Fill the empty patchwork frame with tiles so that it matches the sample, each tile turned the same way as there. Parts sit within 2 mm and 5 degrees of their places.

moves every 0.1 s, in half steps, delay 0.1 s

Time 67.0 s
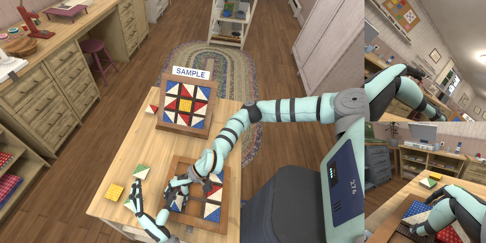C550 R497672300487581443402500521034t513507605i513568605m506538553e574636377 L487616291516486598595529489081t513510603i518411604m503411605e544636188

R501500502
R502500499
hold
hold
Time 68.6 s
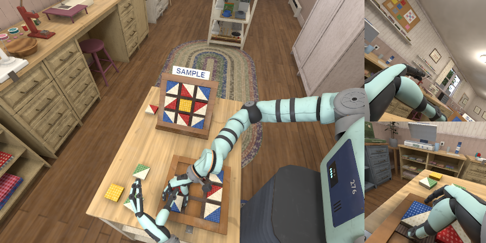C550 R497673300487581443402500521043t513501605i513576605m506538557e574636377 L487616291516486598595529489081t513510603i518411604m503411605e544636188

R502454500t499500500i500502500e488476507
R502432500t500499500m500499503e483462510
R504420501t500498500i500503500e483458510
R504430501i500502500e486464507
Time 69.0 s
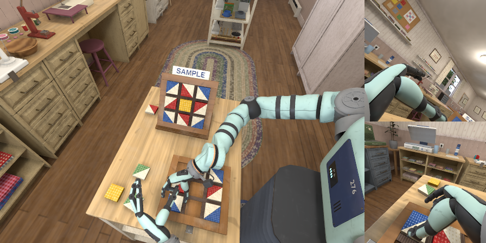C550 R496661300487581443402499522044t512501605i513577605m506537561e572631379 L487616291516486598595529489081t513510603i518411604m503411605e544636188

R502450500e489474503
R502472500e493486502
Re498496500
hold
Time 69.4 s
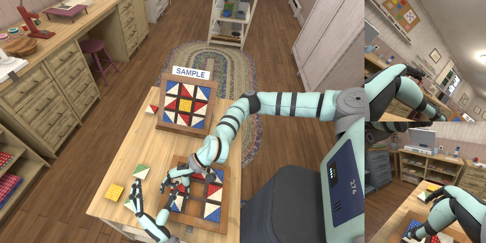C550 R497653300487581443402500522045t513500605i513579605m506537562e569626380 L487616291516486598595529489081t513510603i518411604m503411605e544636188

hold
R504494501 L504496501
R504484501e506506491 L504484501e498484501
R504466501500500502500e517504482 L506466500e498462500
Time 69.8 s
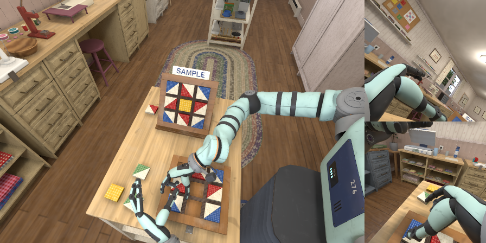C550 R497652300487581443402500521045t513500605i513579605m506537562e569625380 L487615291516486598595529489081t513510603i518411604m503411605e544636188

R504452499e520490476 L506450500500500502500e498444500
R506446500e519482474 L506444501e496438501
R504450501e518478476 L506448501e496440501
R501460502e516476477 L501458502e498446501
